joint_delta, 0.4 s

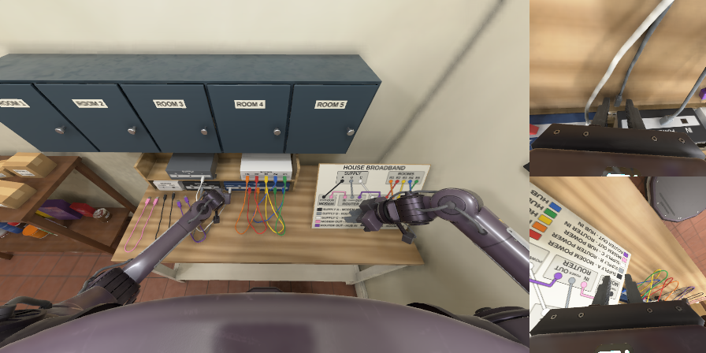R joints -22 64 11 118 -65 -14 57, 404 -310 183, 32 32 -89, -70 72 0, 25. L joints 15 25 -38 76 -1 -49 41, 587 216 20, 57 12 -81, -1 99 14, 28. Torso joints 784. Base. Head 0 52. Camera 129 -1 768, 61 0 -79, 0 -100 0

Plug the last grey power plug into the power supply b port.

R501500500500500500500500 L500500499500501499500472 B500500500
